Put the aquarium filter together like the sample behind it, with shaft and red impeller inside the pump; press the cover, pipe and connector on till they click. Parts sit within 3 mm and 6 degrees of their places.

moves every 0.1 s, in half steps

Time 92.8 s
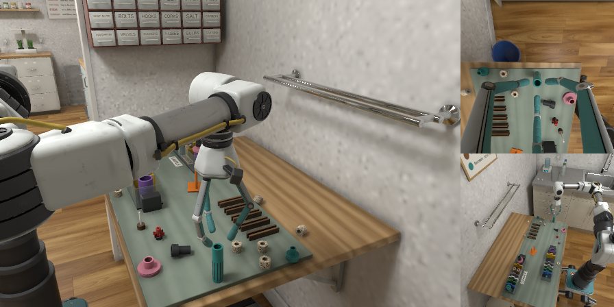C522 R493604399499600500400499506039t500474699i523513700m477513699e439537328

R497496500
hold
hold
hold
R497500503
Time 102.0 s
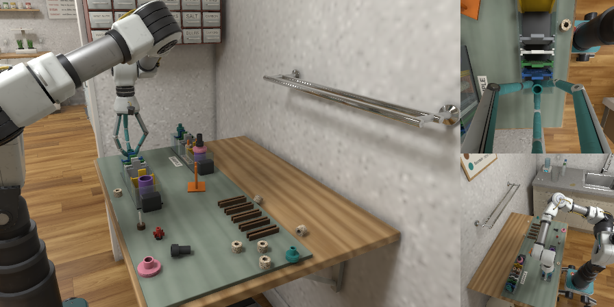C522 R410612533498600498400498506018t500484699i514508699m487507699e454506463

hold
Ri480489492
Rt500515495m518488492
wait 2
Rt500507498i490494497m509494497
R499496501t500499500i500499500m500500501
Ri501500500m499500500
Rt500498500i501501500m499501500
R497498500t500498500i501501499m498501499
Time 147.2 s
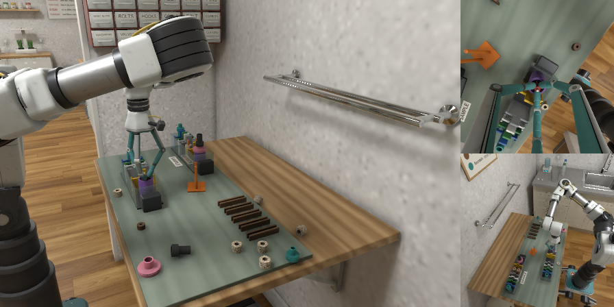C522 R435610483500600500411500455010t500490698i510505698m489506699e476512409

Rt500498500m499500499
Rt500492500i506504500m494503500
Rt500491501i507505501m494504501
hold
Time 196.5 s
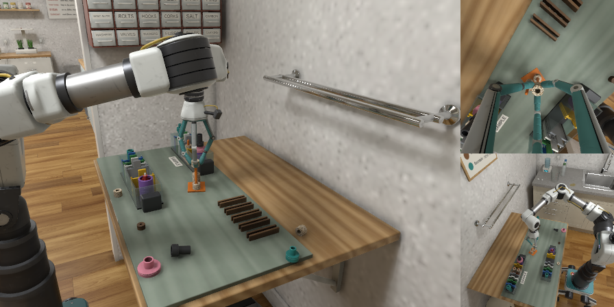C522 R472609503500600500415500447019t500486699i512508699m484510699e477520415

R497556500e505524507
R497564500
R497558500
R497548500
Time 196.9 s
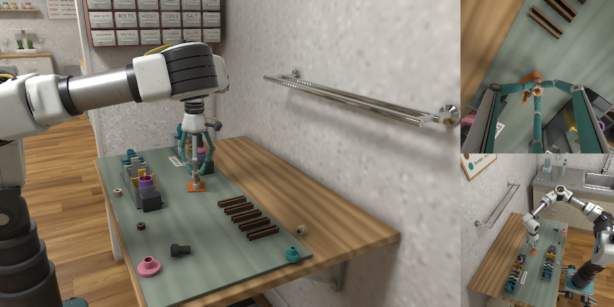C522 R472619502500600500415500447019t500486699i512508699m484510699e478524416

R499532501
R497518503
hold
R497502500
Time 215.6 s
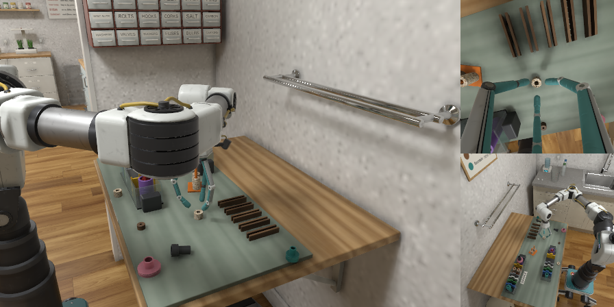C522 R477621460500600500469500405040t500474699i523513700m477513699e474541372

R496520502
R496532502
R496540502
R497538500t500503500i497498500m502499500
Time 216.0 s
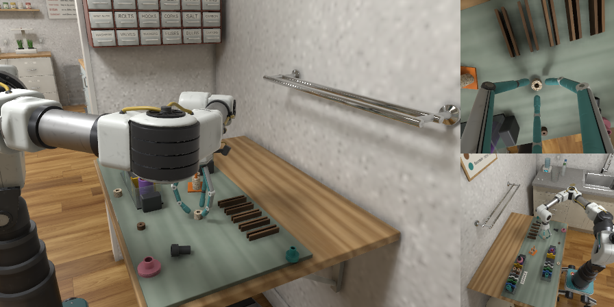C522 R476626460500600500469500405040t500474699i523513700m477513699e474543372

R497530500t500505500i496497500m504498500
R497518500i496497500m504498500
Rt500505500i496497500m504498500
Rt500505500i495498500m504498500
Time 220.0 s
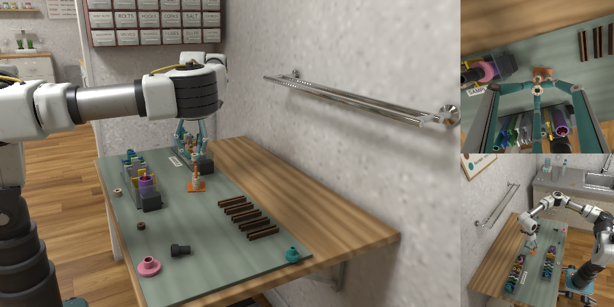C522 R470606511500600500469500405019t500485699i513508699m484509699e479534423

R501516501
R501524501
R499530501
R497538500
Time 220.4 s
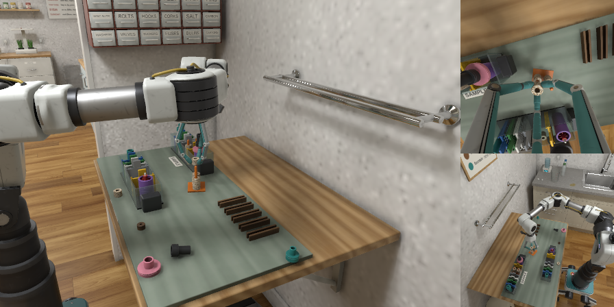C522 R471611511500600500469500405019t500485699i513508699m484509699e479536423

R497542500
R497540500
R497534500
R497522500t499510497i483493493m519491492
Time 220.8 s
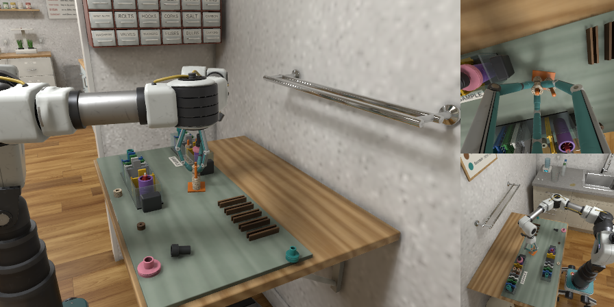C522 R471617511500600500469500405019t500485699i513508699m484509699e479539423

R497512500
hold
hold
hold
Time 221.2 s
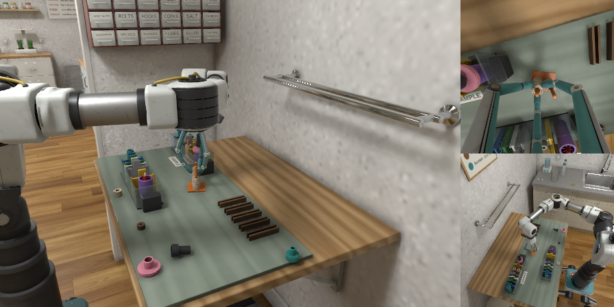C522 R471618511500600500469500405019t500485699i513508699m485509699e479540423

hold
hold
R499500501
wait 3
R499496501t500505499i491496497m509495497
R499494501t500499500i500500501m500500501
Ri501500500m499500500
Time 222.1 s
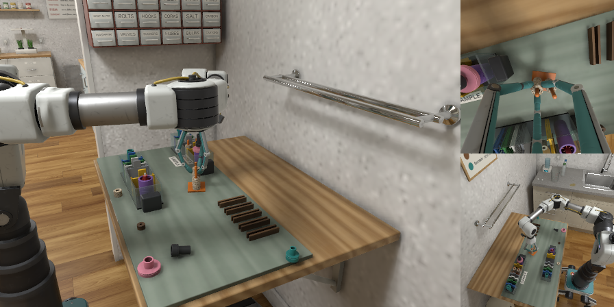C522 R471618511500600500469500405020t500484699i513508699m484509699e479540423

Rt500499500i501501500m499501500
Rt500498500i501501499m499501499
Rt500497500i502501500m498501500
Rt500494500i506503500m496503500
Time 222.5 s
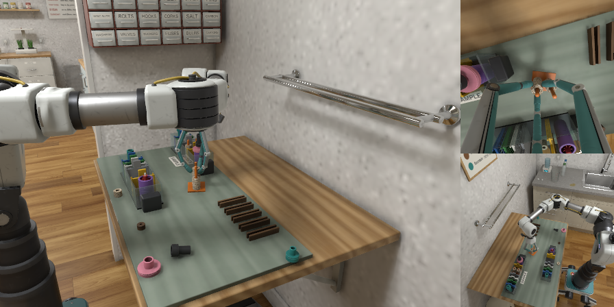C522 R471618511500600500469500405025t500482699i515510699m482510699e479540423

Rt500495500m497502500
Rt500496500
hold
R497496500i501500500
R497492500
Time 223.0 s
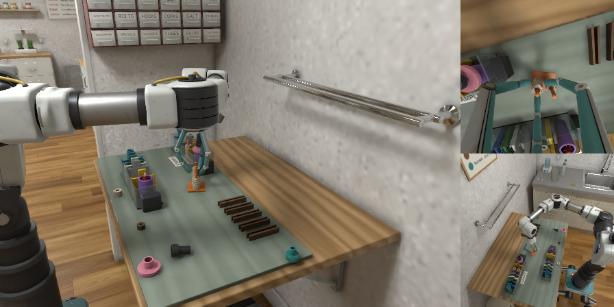C522 R471618511500600500469500405035t500476699i521512699m479512699e479540423

R497476500
R494456500t500499500i501501500m499500500
R481432497
R466416490500496497500
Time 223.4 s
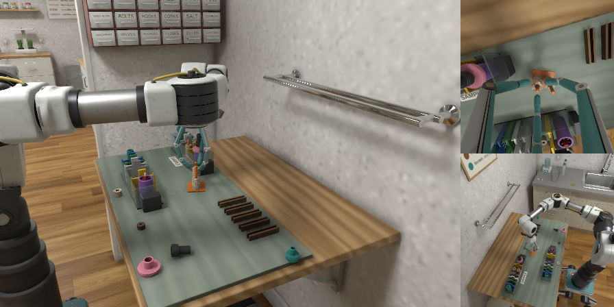C522 R471614511500600500469500405037t500476699i521513699m479512699e479538422

R435418482501492496500
R407432472501490496500
R384452465501486496500e499470486
R372466459501484496500e497470494
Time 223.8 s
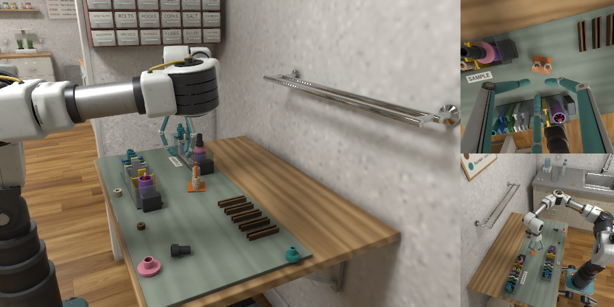C522 R458601507502600501474502403037t500475699i522513700m478512699e479531421

R365474458501484496500
R361476457501484496500
R361478457501484496500
R363480457501484496500
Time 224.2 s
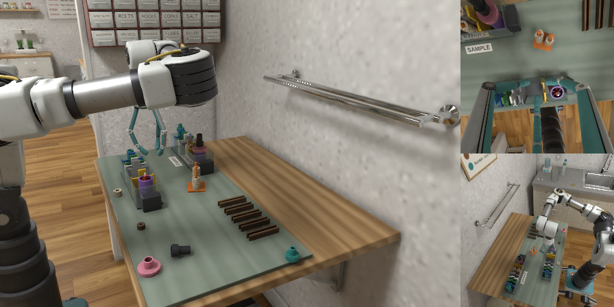C522 R437597500505600503483504402037t500475699i522513700m478512699e478526422

R368492458500484497500
R372510459498484496500
R392542467500488497500
R415572474500490497500
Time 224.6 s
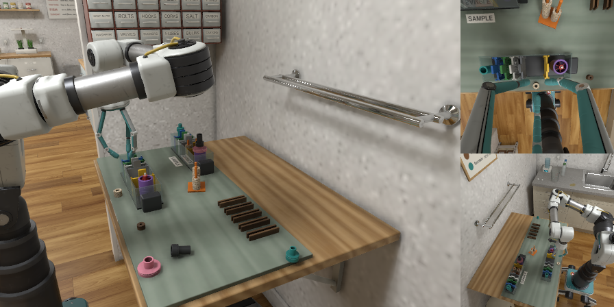C522 R416598494508600504492505400037t500475699i522513700m478512699e476524432

R447594484e496544537
R471602490e500552524
R487590496
R493574499
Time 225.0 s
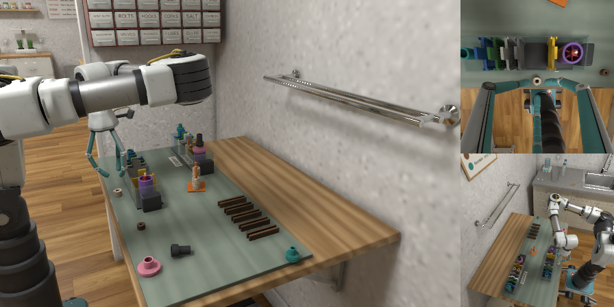C522 R410614492508600504494504400037t500475699i522513700m478512699e475531438

R497548500
R497528500
hold
hold
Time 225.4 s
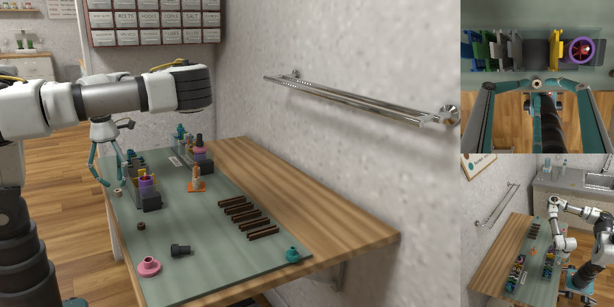C522 R410620492508600504494504400037t500475699i522513700m478512699e475535438

hold
R497500503
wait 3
R497502500
R497508500
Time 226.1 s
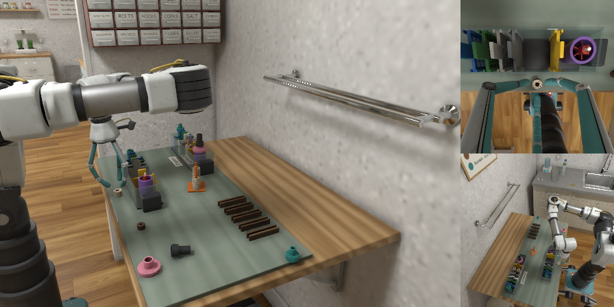C522 R410621492508600504494505400037t500475699i522513700m478512699e475536438

R497520500
R496532502
R496540502
R499540501t500502500i498498500m502499500
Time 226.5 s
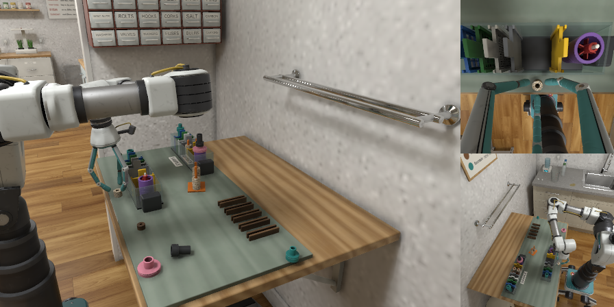C522 R410625492508600504494505400037t500475699i522513700m478512699e475538439

R499530501t500504500i496497500m504498500
R499518501i496497500
R497508500t500504500i496498500m504498500
Rt500504500i496498500m504498500
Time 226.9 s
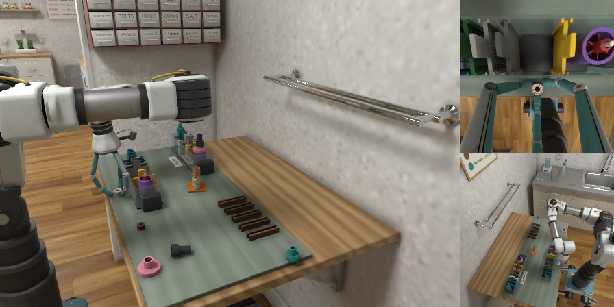C522 R410629492508600504494505400028t500479699i518510699m482510699e475541439

Ri496498500
Rt500504500i496498500m504498500
Rt500500501i499500500m504498500
Rt500503499i494496498m505497498
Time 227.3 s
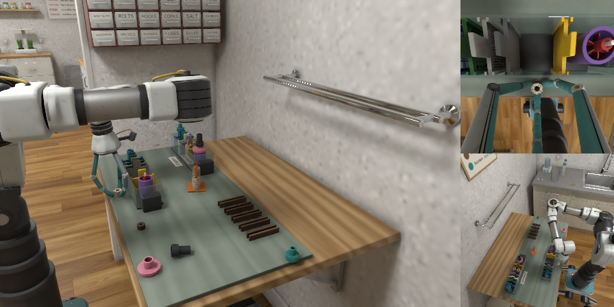C522 R410629492508600504494505400023t500482700i515509700m485509700e475541439

Rt500509497i487492495m511493496
Rt500514494i482489492m516491493
Rt500513495i483490493m515491494
R497494500i484490494
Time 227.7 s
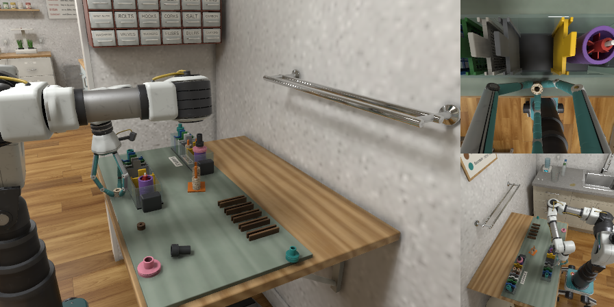C522 R410629492508600504494505400019t500484698i513508699m486508699e475541439

R497478500m515490494
R497456500i485489494
R499428501
R501398501
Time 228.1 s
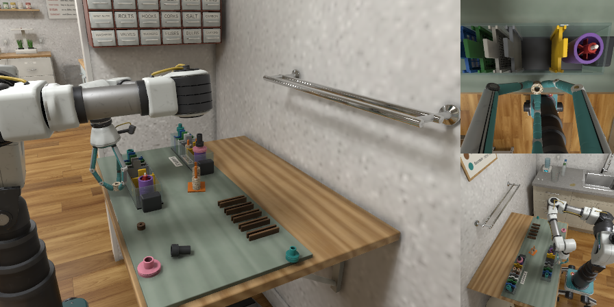C522 R410622492508600504494505400019t500484698i513508699m487508699e475538439

R514382505500506500500
R537376510500514500500e505428453
R569396514499526501500e508444437
R599426519499536501500e512464427
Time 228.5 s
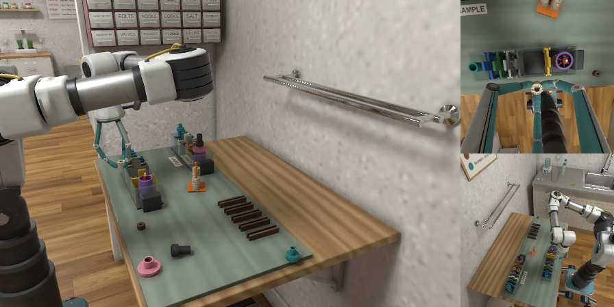C522 R417604493508600503485505401019t500484698i513508699m487508699e476527433

R620458523499546501500
R633480523500550500500
R637492525499552499500
R637498525499552499500
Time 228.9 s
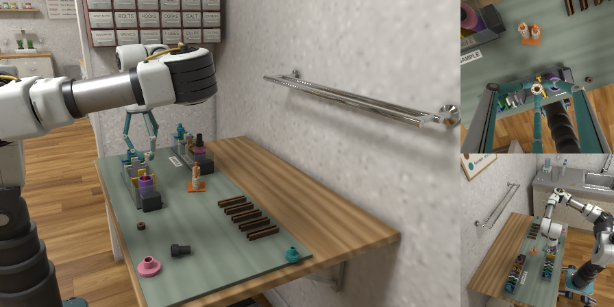C522 R438600497508600501459504409019t500484698i513508699m487508699e478526422

R636502526500550497500
R634502525500550497500
R626502522500546497500
R613504521500542497500e501502490
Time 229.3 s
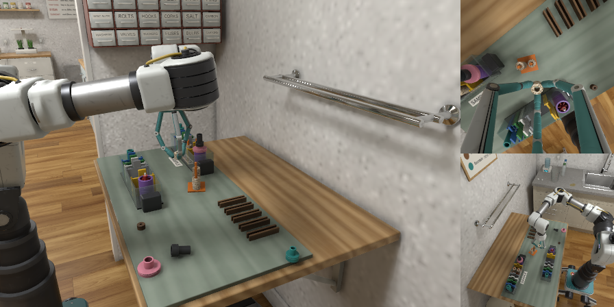C522 R460601501508600498435503424019t500484698i513508699m487508699e479528417

R590512517500534497500t500512497i485488494m514489494
R561522513501524496500
R533528508
R513524504501506499500
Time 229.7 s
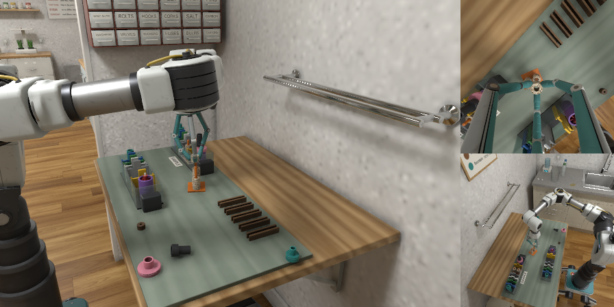C522 R471604502508600497426504433019t500483699i513507699m486507699e479529417

R503514503
hold
hold
hold
Rt500513496i487489494m514491494
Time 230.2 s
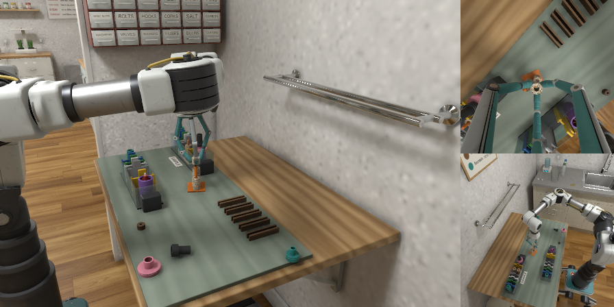C522 R471606503508600497426504433019t500483699i513507699m486507699e479530417

hold
hold
hold
R497500500
R496504499
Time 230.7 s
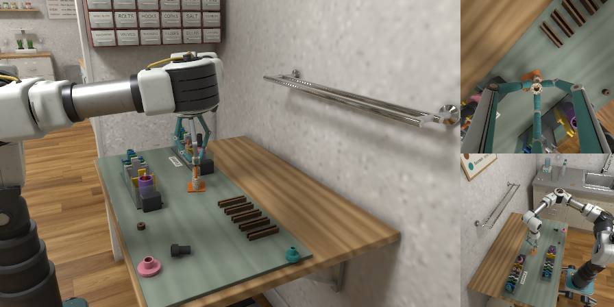C522 R471606503508600497426504433019t500482699i514507699m487507698e479530417

R496510499
R493516499
R494524500
R496530499
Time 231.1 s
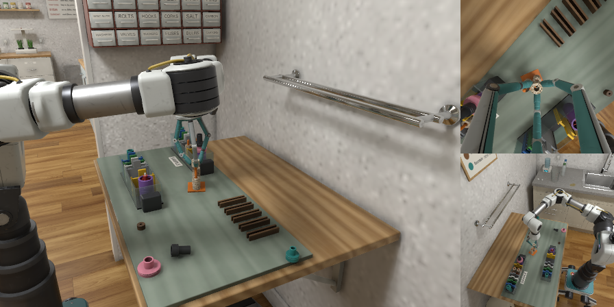C522 R471608502508600497426504433019t500482699i514507699m487507698e479531417

R497538500
R497542500m513490495
R497540500
R497532500
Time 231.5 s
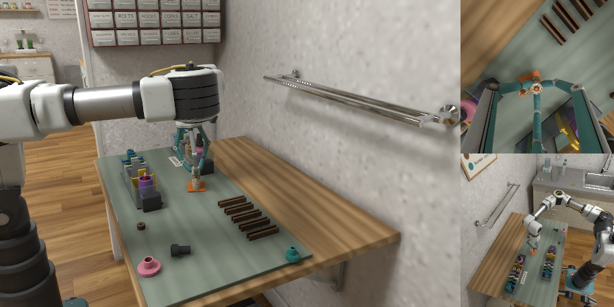C522 R471615502508600497426504433019t500482699i514507699m486507699e480535417

R497522500
R499514501
hold
hold
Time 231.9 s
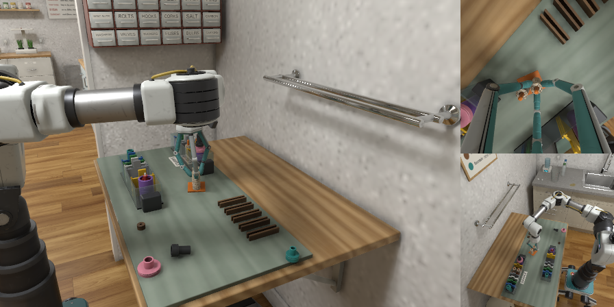C522 R471618502508600497426504433019t500482699i514507699m486507699e480536417

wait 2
R497496500t500508498i492493497m508494497
R497494500t500501500i499499500m501499500
Rt500499500i501500500m499500500
R496494502t500499500i501501500m499501500
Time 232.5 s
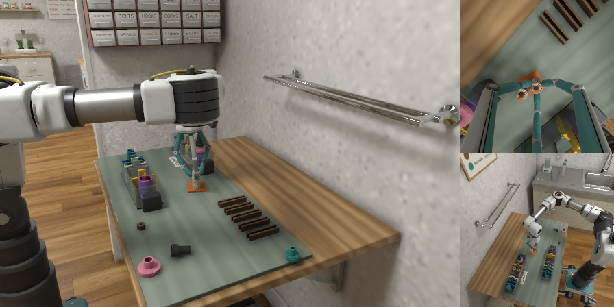C522 R471618502508600497426504433023t500481699i515508700m485508699e480536417

Rt500498500i501501500m498501500
Rt500498500i502501500m498501500
Rt500495500i505503500m495503500
Rt500497500i505503500
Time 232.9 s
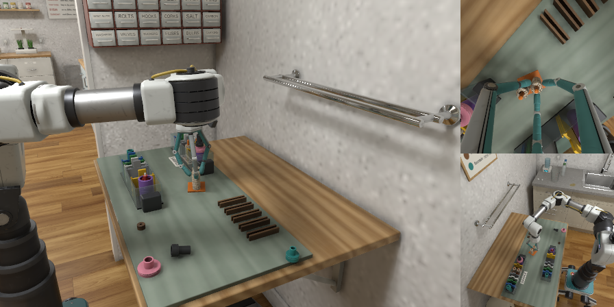C522 R470618502508600497426504433031t500477699i519510700m482510699e480536417

Ri504503500
Rm498501500
R499496501
R499490501
R497476500
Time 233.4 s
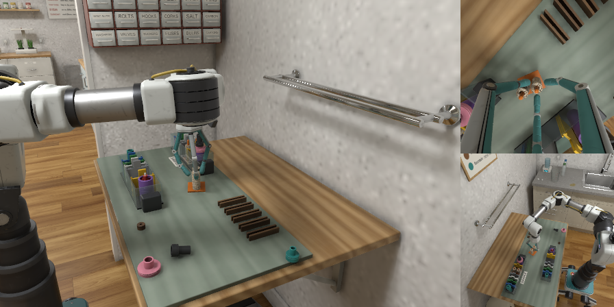C522 R471617502508600497426504433036t500476699i521512700m479512699e480536417

R497462500t500501500i498499500m501500500
R499450499506504503500t500505500i495498500m504498500
R501446499510508507500
R503452497517512510500t500505500i496498500m504498500
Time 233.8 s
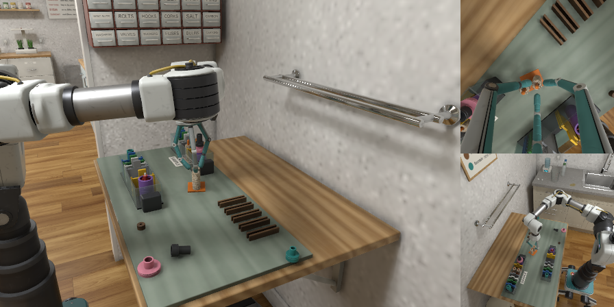C522 R471611502507600500424505435028t500480699i517510700m482510699e480533415

R503458497520512513500t500501500m501500500
R503470497519512512500t500505498i493495497m506497498
R501476499517510510500t500501500i499499500m502499500
R500484500512508508500t500504499i495497498m505497499
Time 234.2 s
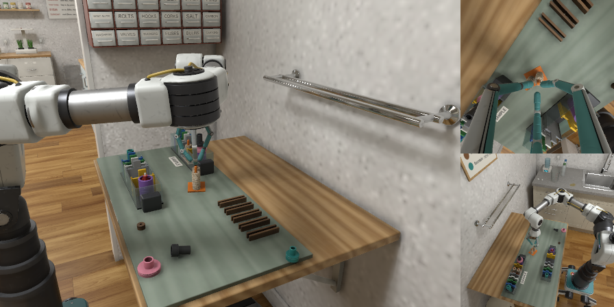C522 R471605503501599510420507440017t500484698i512507698m486508698e480534407

Rt500508498i491495497m509495497
Rt500498501i502501501m499501501
hold
R497498500t500494502
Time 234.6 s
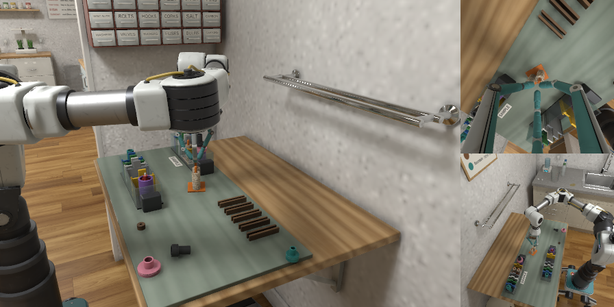C522 R471604503499599513419507442017t500484699i512507699m487508699e480535405

Ri503502501
hold
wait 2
R497502500
R497508500
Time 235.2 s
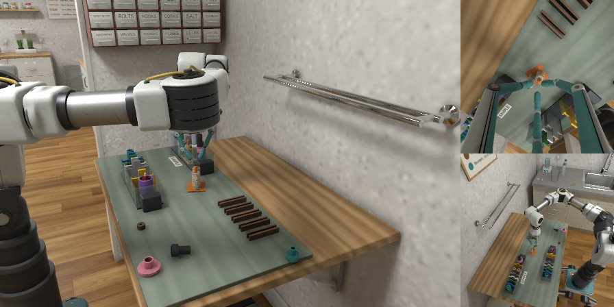C522 R471604503499599513419507442021t500483699i515509700m486509699e480535405

R497520500
R497532500
R497538500
R497538500t500503500i497498500m502499500
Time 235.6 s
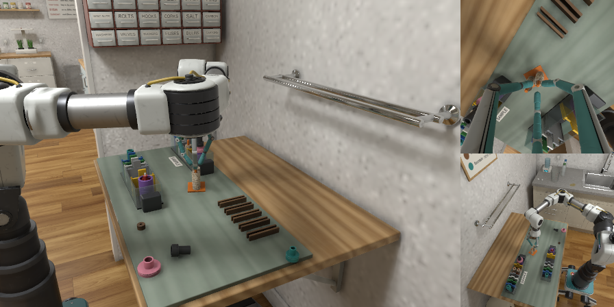C522 R471610503499599513419506442021t500483699i515509700m486509699e480537405

R497530500t500505500i496497500m504497500
R497520500t500505500i495497500
R499508501t500505500i495497500m504497500
Rt500505500i495498500m504498500
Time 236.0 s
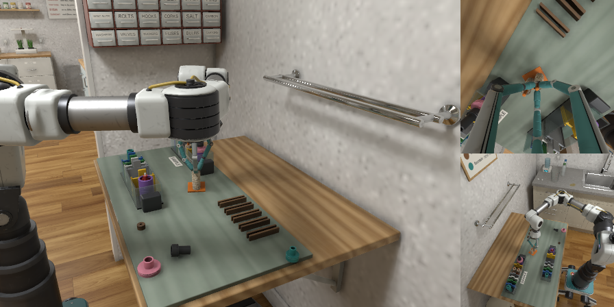C522 R471613503499599513419507442009t500489699i509505700m490505699e480539405

Rt500505500i495498500m504498500
Rt500501500i499500500m504498500
Rt500502499i496497498m503498499
Rt500506498i491494496m508496497
Rt500508497i490494496m508495496
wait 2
R497494500t500506498
R497486500
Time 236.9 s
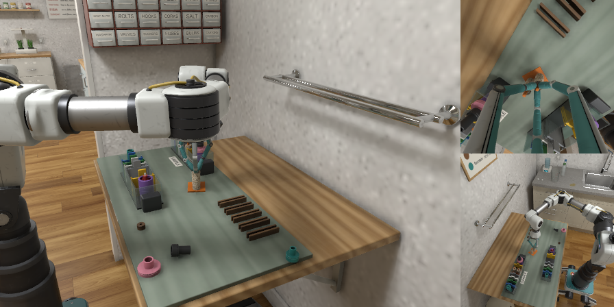C522 R471613503499599513419506442004t500492699i508505700m492504699e480539405

R497472500
R494452500500502500500e499472499
R492432500500506500500
R482416499500512500500
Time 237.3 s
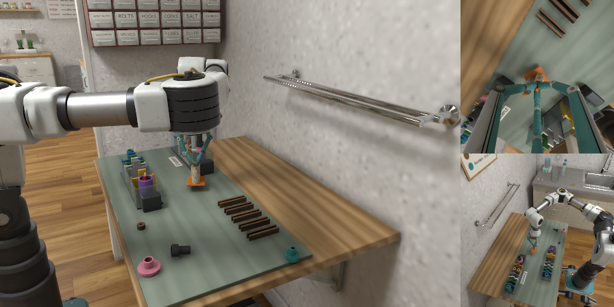C522 R471606502499599513417506444004t500492699i507505700m492504699e480536405

R470412500500518500500t500508497i489493495m510495495
R459422498497526500500t500509497i488493495m512494495
R450442498497530500500i487492495
R448460498497534500500
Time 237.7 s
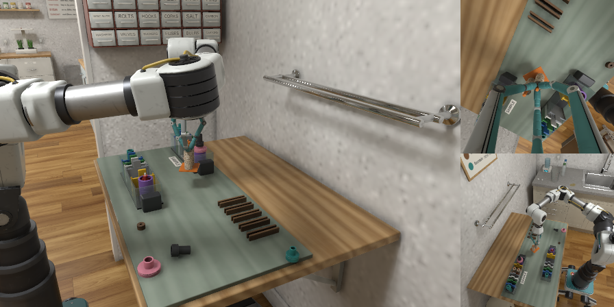C522 R465594502501599512410506456004t500492699i507504699m492504699e479529406

R445474498497536500500
R445480498499538501500i488493495
R443484497499538501500
R443484497499536501500
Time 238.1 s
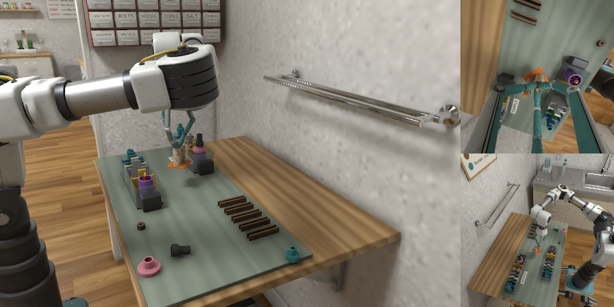C522 R456591501503599511403505476004t500492699i507504700m492504699e479525408

R445484496497536500500
R445484496499536499500
R445486498500538500500
R445486498500538500500
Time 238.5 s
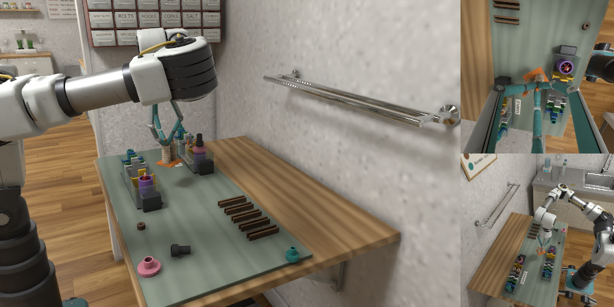C522 R448589501505599510400506496004t500492699i507504700m492504699e478521412

R445484498500538500500
R443484497500536500500e491472522
R443484497500536500500
R443484497500536500500
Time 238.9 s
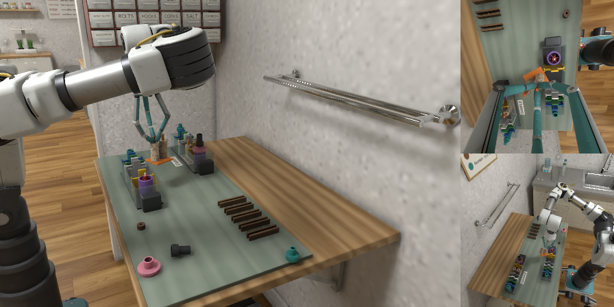C522 R439587500507599509402506517004t500492699i507504700m492504699e477517416

R443486497500536500500
R445486498500536500500
R445486498501538499500
R446486497501536499500
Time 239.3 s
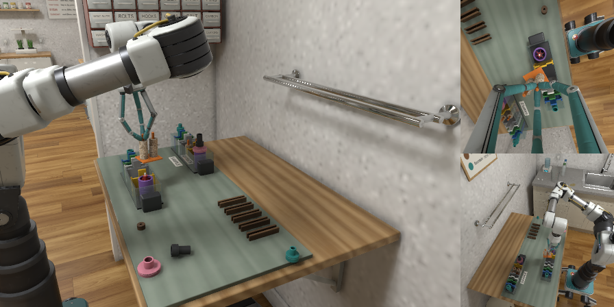C522 R431585500509599507407506537004t500492699i507504700m492504699e475512421

R449486497501534499500
R456492498501530499500
R462500498501524499500
R472510499500518500500
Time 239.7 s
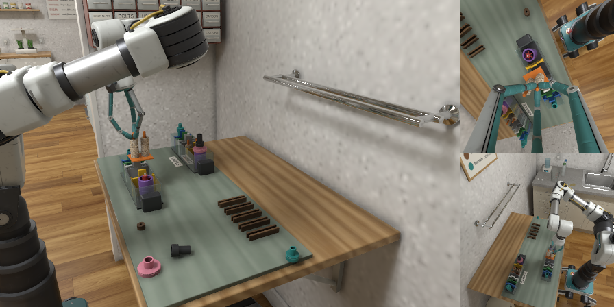C522 R424584499511599506415506552004t500492699i507504700m492504699e472508426

R482520499500512500500
R489522501
R494516500
R496508502
